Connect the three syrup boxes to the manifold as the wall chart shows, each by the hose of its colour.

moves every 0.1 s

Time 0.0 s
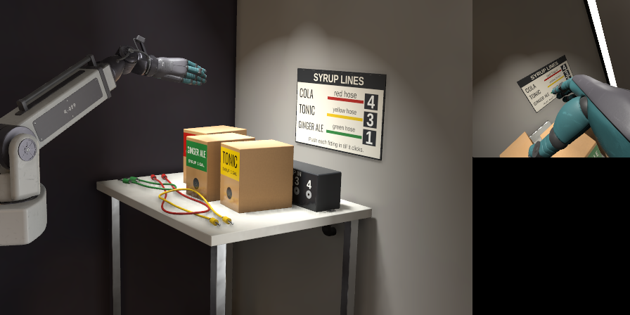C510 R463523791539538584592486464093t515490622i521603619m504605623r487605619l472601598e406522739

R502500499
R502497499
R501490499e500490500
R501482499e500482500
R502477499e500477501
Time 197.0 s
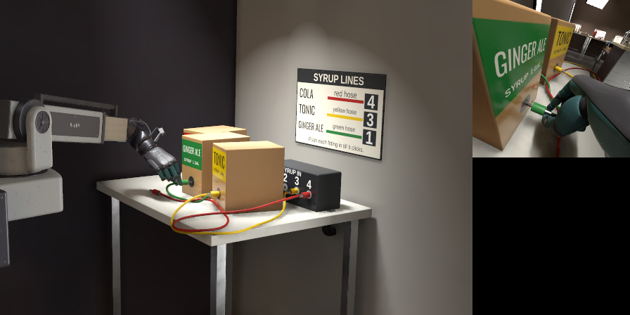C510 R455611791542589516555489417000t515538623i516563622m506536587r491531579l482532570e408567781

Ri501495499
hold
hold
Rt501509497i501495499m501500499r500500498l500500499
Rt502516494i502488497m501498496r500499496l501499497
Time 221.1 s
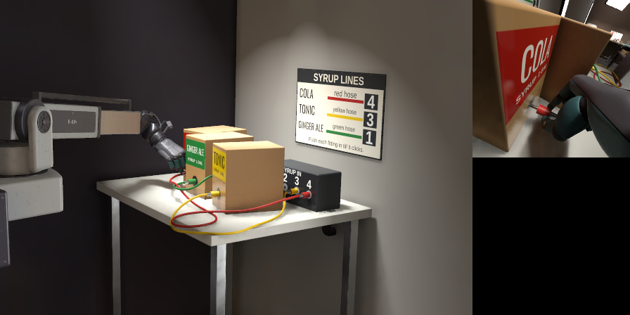C510 R458611832534592520564493424000t516535621i516565623m507533570r492528564l483531556e413566817

R495500493500498500500t499500499i500501500r500500499
R498500496t499499500i500501500r501500500
R500500499m500500501l500500501
Rt500495501i500501500m500502505r499501505l500500502
Rt500495501m500501510r499501506l500500508
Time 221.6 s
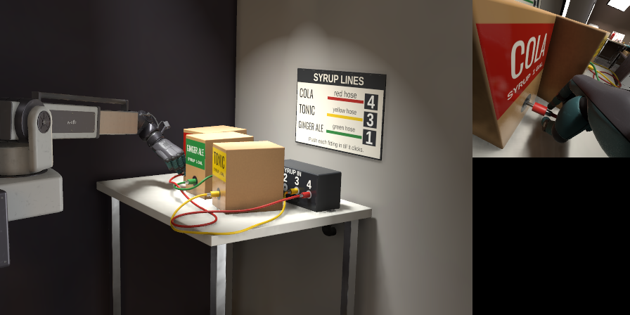C510 R456611831534592521565493425003t515532621i516566623m507534573r492529567l483531558e411566815

Rt500499502i500498500m500503515r499503512l500502513
Rt500503501i500495499
Rt500504500i500495499
Rt500505500
Rt500504500i499506501
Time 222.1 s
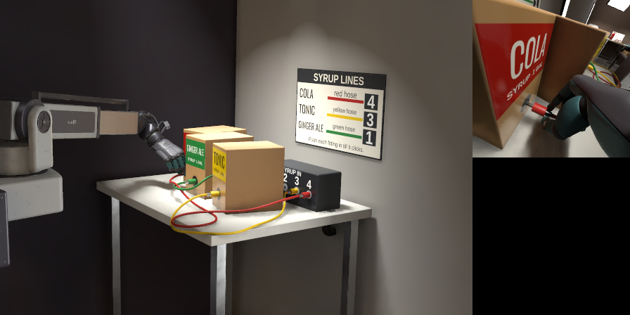C510 R457611831534592521565493425000t515534622i516562622m507536586r492532578l482532570e411566815

Rt500504500l500500501
Rt500504500
Rt500504500
Rt500504500
Rt500505500
Rt500501499i500497500
Rt500505497i501494499m500499498r500499497l501500499
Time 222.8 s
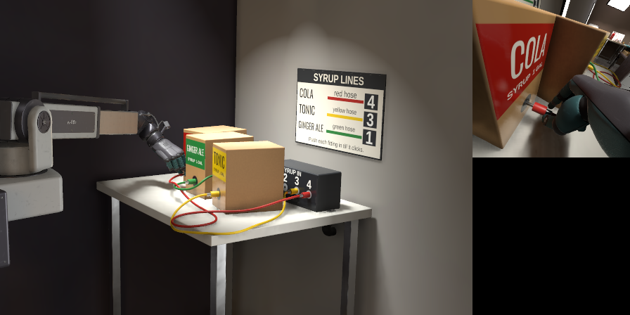C510 R456611831534592521565493425000t515539623i515568623m507537587r492532578l482532570e411566815

Ri501494499m500498496r500499496l501499497
Rm500498496r500499496l501499496
Rt501509497i501492499m500498496r500499496
Rt501511496i501490498m500498496r500499496l501499496
Rm500498496r500499496l501500496
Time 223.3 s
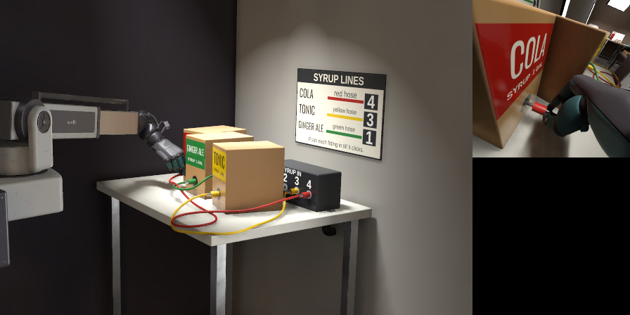C510 R457611831534592521565493425000t515541621i516562622m506536584r492530573l483531565e411566815

R502499501500502501500t501510497i501493499m500498496r500499496l501500496
R503499503500503501500m500498496r500499496l501500496
R505500505500503500500t501511496i501492498m500498496r500499496l501500496
R507500506t502513495i501490498r500499496
R506500506500501500500t503515494i502487497m501499496r500500496l500500498
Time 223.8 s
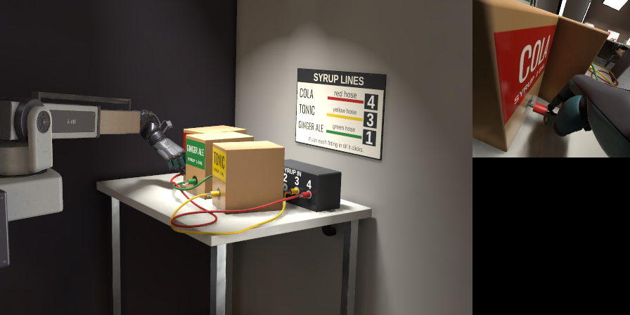C510 R458610832534592519562493422000t513542621i516563622m506535582r492529567l484531558e413566818

R506500506t504516493i502484496m501499496r500500496
R506500505501500500500t505518492i503483495m500499496
Rt505520490i503481494m500499496
Rt506519491m500499496
Rm500499496
Rt504518491m500499496
Rm501499496
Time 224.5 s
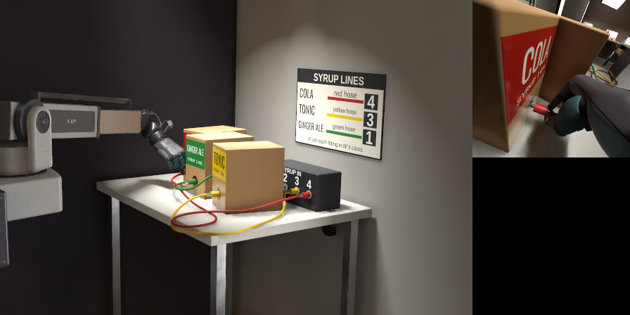C510 R458610832534592519561493421000t513543621i516563622m506535577r492529565l483531557e413566819

R504499503m501499496
R503500504
R503501504m500499497
R504502504
R505502503
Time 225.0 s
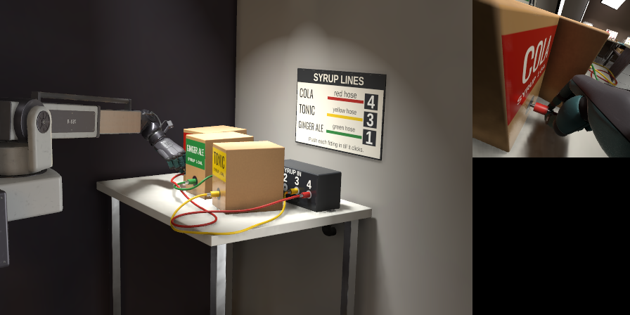C510 R458611832535592519561493421000t513544620i515564622m507534573r492529565l483531557e413566819

R506502502m500499498
R506501502
R505499502
R505499503m500499498
hold
R504500504
hold
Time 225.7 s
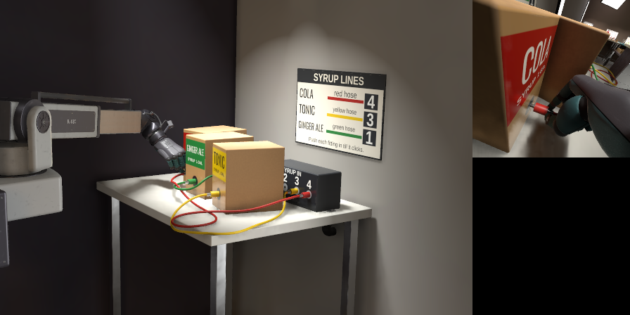C510 R458610832534592519561493421000t513544620i515564622m507533571r492529565l483531557e414566819

hold
R504500503
R504499503
hold
R503500504
R503502504
R504503504
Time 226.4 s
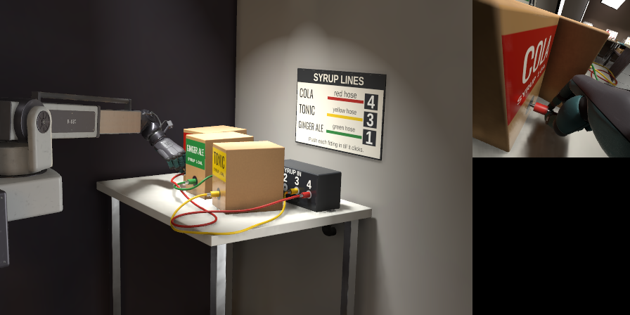C510 R458611833535592519561493421000t513544620i515564622m507533571r492529565l483531557e413566819

R505503503
R506502502
R505501501
R505499501
hold
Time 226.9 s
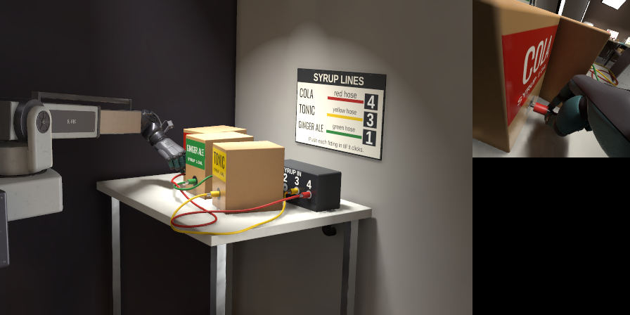C510 R458611833534592519561493421000t513543620i516563622m507533571r492529565l483531557e414566819

R504499502
hold
R504501503
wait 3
R503499502
hold
R503500503
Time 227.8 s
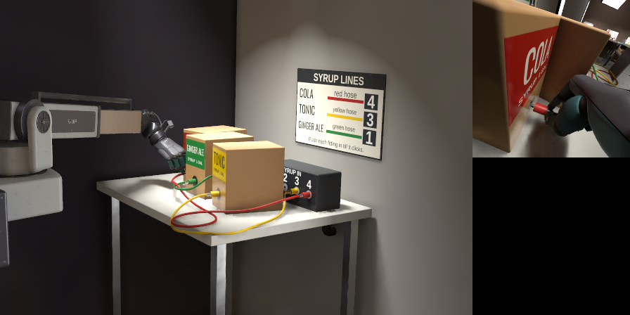C510 R458610833534592519561493421000t513544620i516563622m507533571r492529565l483531557e414566819

R502500504
R502502503
R503503502
R504501501
R505500501
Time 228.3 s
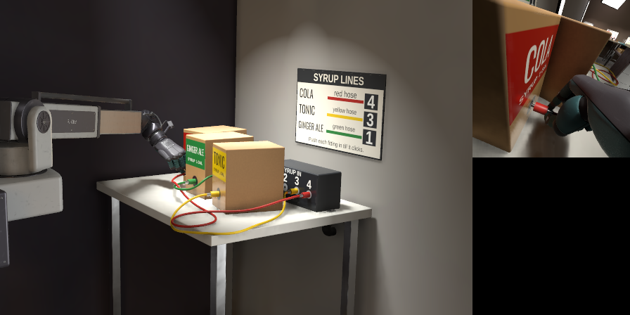C510 R458611833535592519561493421000t513544620i516563622m507533571r492529565l483531557e414566819

R505499501
R504498502
R503500502
hold
R503501503
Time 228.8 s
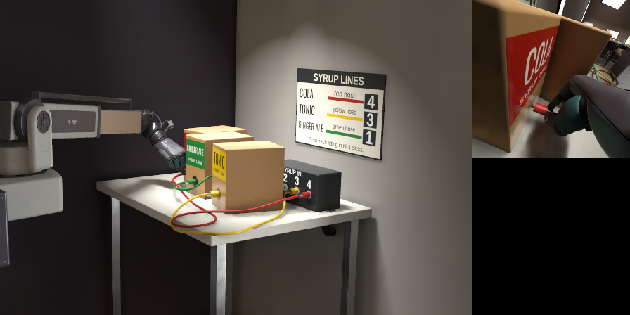C510 R458610833534592519561493421000t513544620i516563622m507533571r492529565l483531557e414566819

hold
R503500502
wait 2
R505500504
R507501505
R507501505
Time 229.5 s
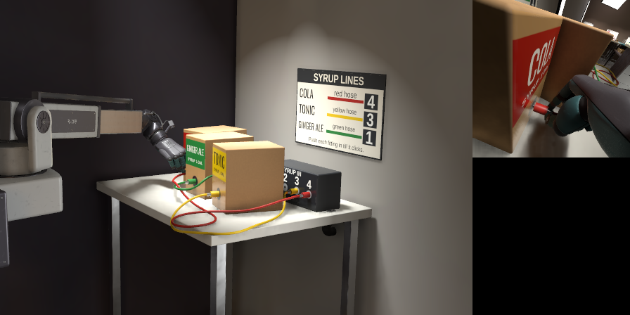C510 R459610833535592519561493421000t513544620i515563622m507533571r492529565l483531557e414566820

R506500504
R504500501
R501500498500498500500
R499500496
R498500495500498500500t503515494i503483496
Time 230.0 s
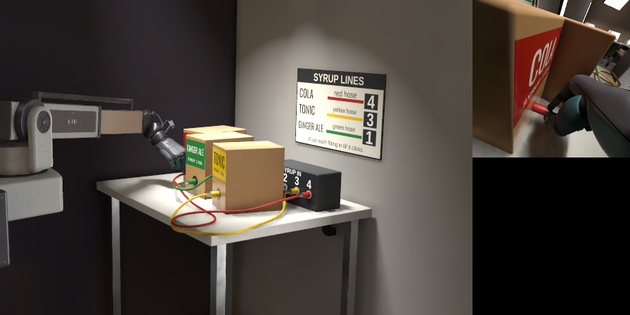C510 R459611833534592519563493422000t515543621i516562622m507533570r492529565l483531557e414566819

R498500495t503518492i503482495
Rt503520491i503481494
Rt502522490i503480493
hold
Rt501522490
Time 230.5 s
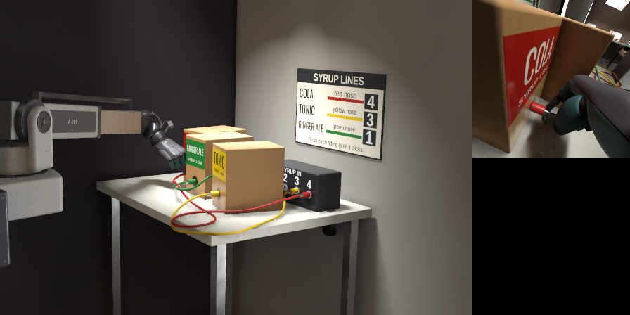C510 R459611833534592520564493423000t518542622i519561622m507533570r492529565l483531557e414566818

R500500498t500514494i500486496m500500503r499500502l500500502
Rt498497498i498498499m500501510r499501506l500500506
Rt497486500i497506501m499502510r499502512l500501511
Rt498485500i498508501m499503509l500501507
Ri498509501m499503508r500502506l500501504
Rt500495500i499504500l500501502
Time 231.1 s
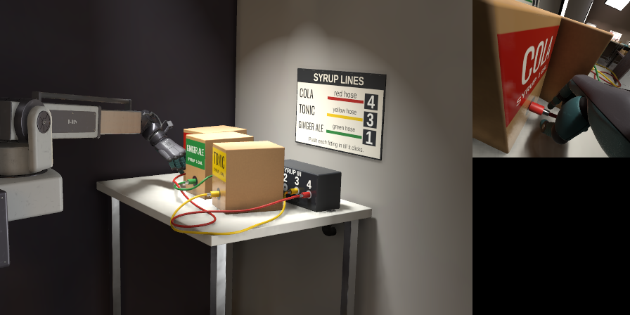C510 R459611832534592520564493423010t515527622i515568623m506536583r491531577l482531566e413566818

Rt500499500i499500500m500501502l500501505
Ri500499500m500500501
Rl500501502
R500499499
R500498499l500500501
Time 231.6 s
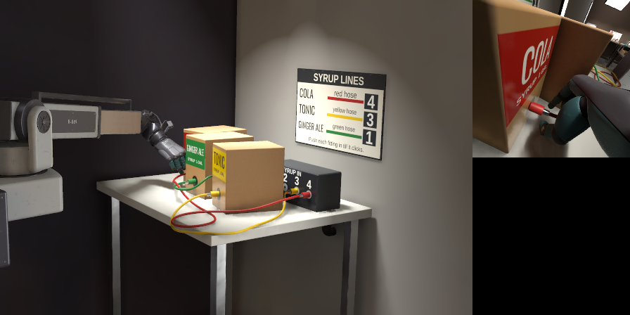C510 R459611832534592520564493423012t515526622i515569623m506536586r492532578l482532570e413566818

R499496499l500500501
R498491498
R494486496
R487482491501500501500
R479479485502500501500
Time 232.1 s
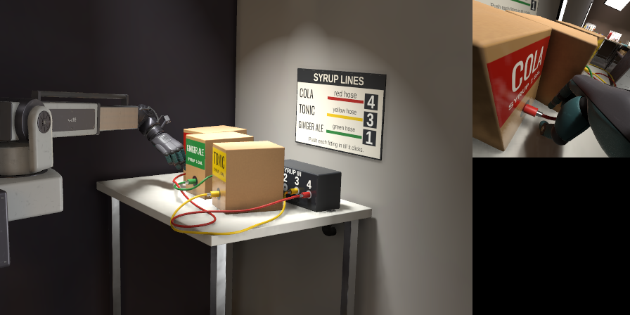C510 R455605830534592520564494423012t515526622i515569623m506536586r492532578l482532570e410560815

R472478479502500500500
R466477475502500500500
R464477474502500501500
R464477474502500501500
R466479475502500501500
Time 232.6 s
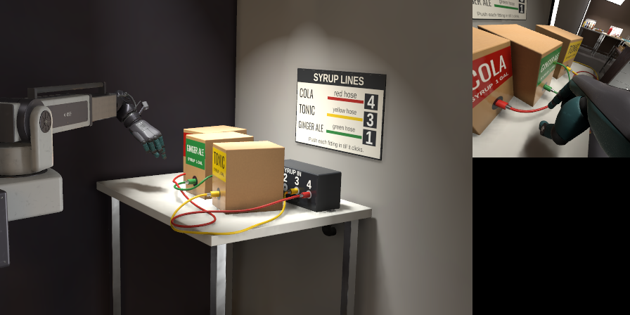C510 R436592817533591525564498423012t515526622i515569623m506536586r492532578l482532570e393549799

R471482479502500501500
R480488485
R488492491
R496496496500501500500
R500499499
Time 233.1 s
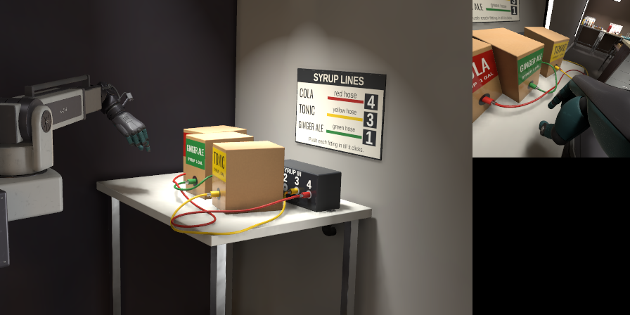C510 R425586810533591527564500423012t515526622i515569623m506536586r492532578l482532570e385543791

hold
hold
hold
hold
hold
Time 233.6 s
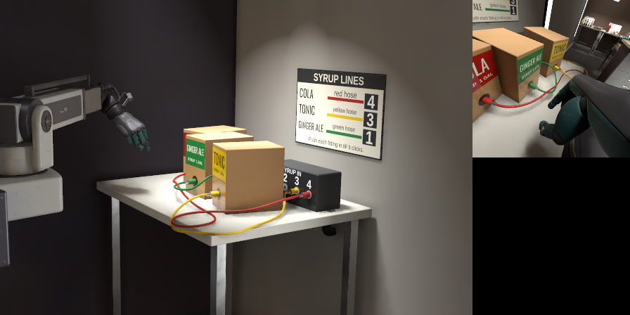C510 R425586810533591527564500423012t515526622i515569623m506536586r492532578l482532570e385543791

hold
hold
hold
hold
hold
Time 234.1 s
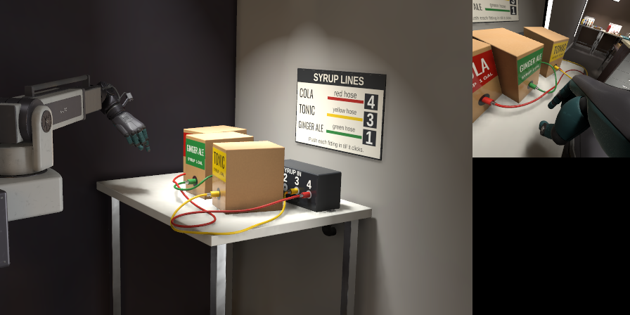C510 R425586810533591527564500423012t515526622i515569623m506536586r492532578l482532570e385543791

done
